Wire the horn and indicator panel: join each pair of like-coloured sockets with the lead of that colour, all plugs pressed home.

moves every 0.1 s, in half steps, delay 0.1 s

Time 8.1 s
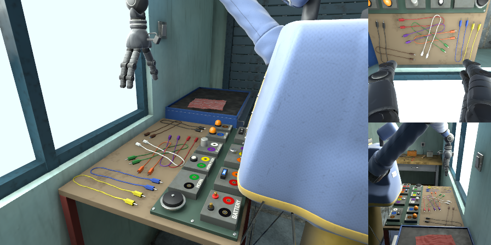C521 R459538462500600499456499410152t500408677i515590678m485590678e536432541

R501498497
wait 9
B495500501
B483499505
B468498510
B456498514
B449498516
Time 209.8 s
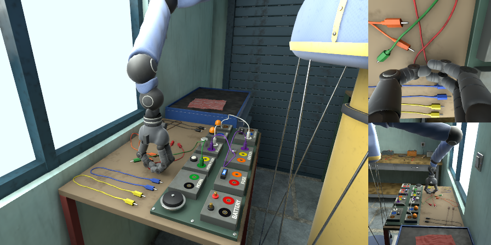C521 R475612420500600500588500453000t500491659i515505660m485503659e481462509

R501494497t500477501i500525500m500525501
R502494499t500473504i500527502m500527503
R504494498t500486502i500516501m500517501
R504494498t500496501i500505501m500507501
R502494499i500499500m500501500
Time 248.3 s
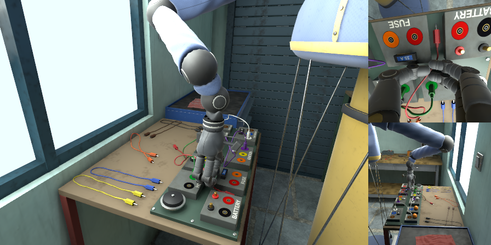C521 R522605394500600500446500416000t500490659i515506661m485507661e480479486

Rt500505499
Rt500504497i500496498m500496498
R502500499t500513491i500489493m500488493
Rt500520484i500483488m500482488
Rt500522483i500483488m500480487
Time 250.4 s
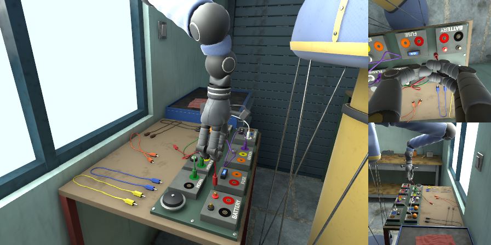C521 R523579391500600500446500416000t500493659i515502659m485506661e473453477

R503472492e492450484
R504480494e498478496
R503486497e500492504
R501490497e500492504
R502494499e502498504
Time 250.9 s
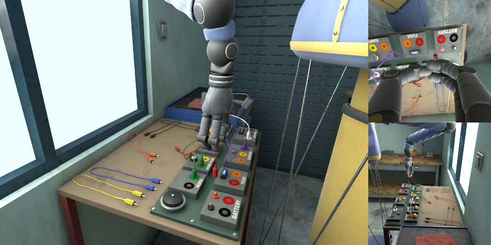C521 R524573389500600500446500416000t500493659i515502659m485506661e472445473

hold
hold
hold
hold
hold
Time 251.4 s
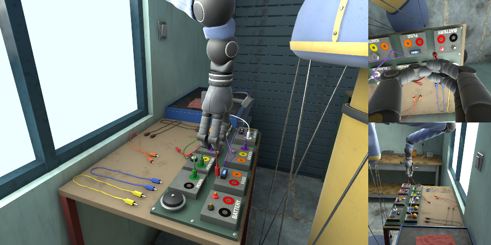C521 R524573389500600500446500416000t500493659i515502659m485506661e472445473

hold
R502494499
R502488499
R501470502
R499452507500496500500
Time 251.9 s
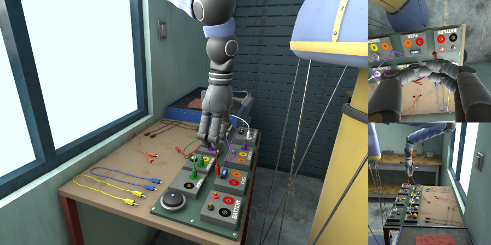C521 R524571390500600500446500416000t500493659i515502659m485506661e472443474

R495440513500476500500
R490436520500452500500e498438529
R480454533502442499500t500511492i500492495m500489493e502446547
R469474543502442499500t500513491i500490494m500487492
R463490553500442500500t500515489i500489493m500485491
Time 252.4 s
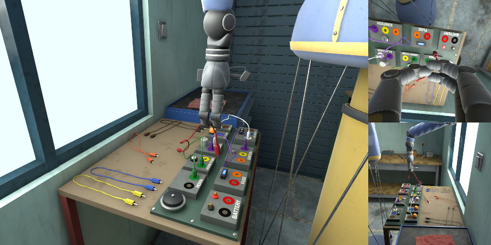C521 R520558395499600500474500403000t500493659i515502659m485506661e472431481

R459498559500440500500t500517487i500487491m500484489e515482585
R457500560502440499500t500519485i500486490m500482488e517482585
R457500560502440499500t500520484i500485489m500480487e520484581
R457500560500442500500e523482584
R457500560500442500500
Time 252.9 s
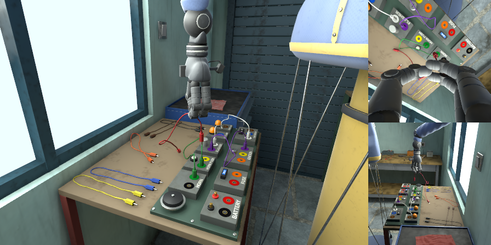C521 R508557412500600500530500405000t500494659i515501659m485506661e476425503

R457502555501440502500
R455506550501440502500
R447512538500442500500e519490546
R437520527500442500500
R435524517501440502500
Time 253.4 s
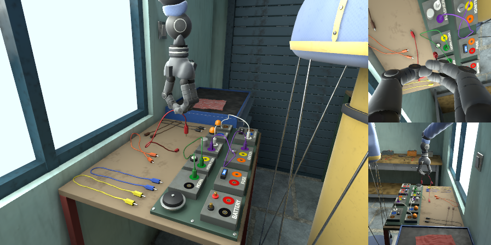C521 R493560427500600500580500440000t500494659i515501659m485506661e482422522

R434526511501440502500
R434528511501442502500
R435528512501442502500e499500498
R433528511501440502500e497504495
R429526513501440502500e502532510
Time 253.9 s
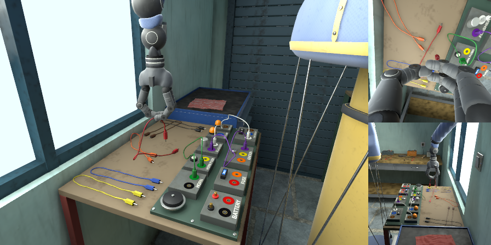C521 R473568431500600500600500493000t500494658i515501659m485505660e482423521

R431528512500440500500e502538510
R433530513500440500500e497520493
R435528508499440503500e497524493
R435528503499442503500
R438536500501452502500
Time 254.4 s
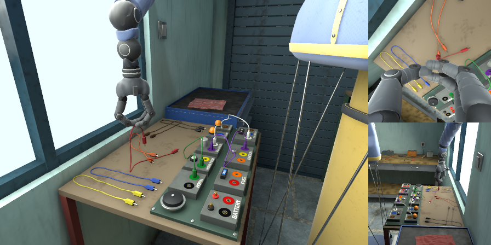C521 R454577435500600500587500548000t500494658i515501659m485505660e481430519

R439540493501464502500
R447542489499480503500e492542473
R458546491
R482554491
R511558486501500502500
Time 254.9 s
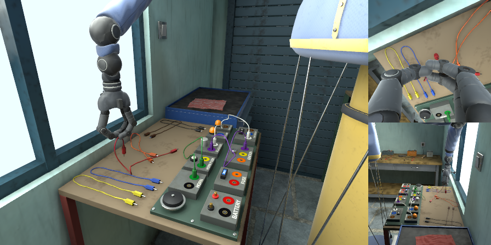C521 R439590433500600500574500567000t500494658i515501659m485505660e478439511

R535552480
R547550474t500519486i500486491m500483489
R551552472t500516488i500489493m500485491
R547550474t500513491i500491495m500488493e508570498
R539542480t500509493i500494496m500491494e510562508
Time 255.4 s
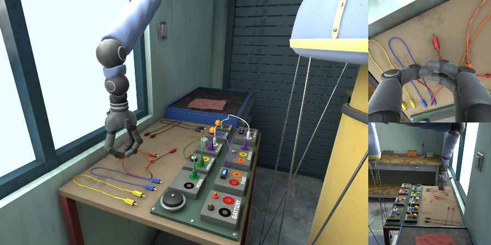C521 R447604428500600501574500567000t500494658i515501659m485505660e478449507

R531530486t500510493i500493496m500490494
R515514489
R508506494t500509494i500493496m500491495
hold
hold
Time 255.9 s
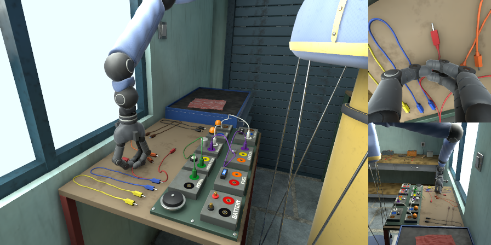C521 R454612424500600500574500567000t500494659i515501659m485505660e479458506

hold
Ri500494496
R502494499t500502496i500501498m500498497
Rt500488500i500516500m500513499
R503494497t500478500i500525501m500524500
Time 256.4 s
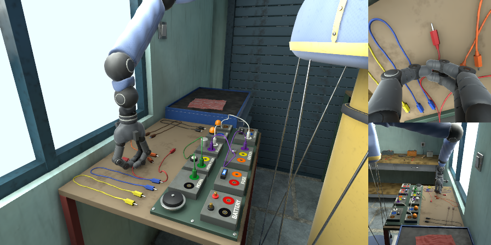C521 R454611425500600500574500567000t500493658i515503658m485504659e479458507

R503494497t500475503i500521502m500528502
R502494499t500483501i500517501
R502494499t500493500m500507500
R502494499i500505500
R502492499
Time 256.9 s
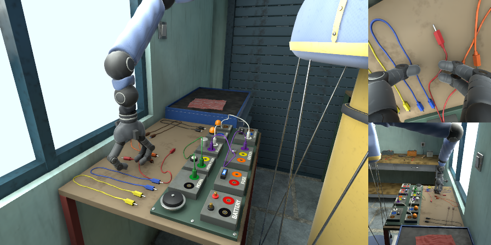C521 R454611424500600500574500567040t500468659i515530660m485531660e479457507

R502490499
R504488498
R504484498
R502476499
R502470499
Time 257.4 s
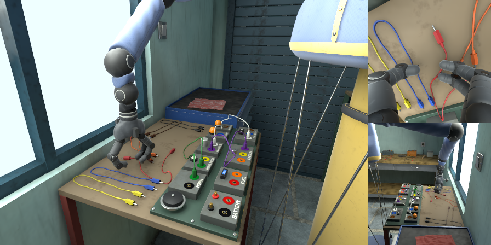C521 R454608425499600500574500567041t500468659i515530660m485531660e479455508

R502458499
R501446497
R503440497
R504442498
R502462499
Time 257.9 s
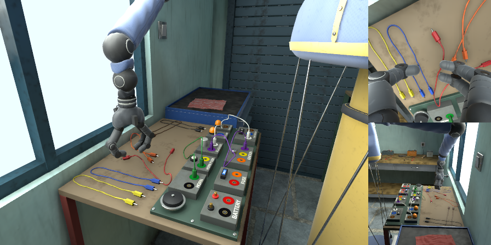C521 R454595424499600500574501567041t500468659i515530660m485531660e479446512

R502486499
hold
hold
hold
hold
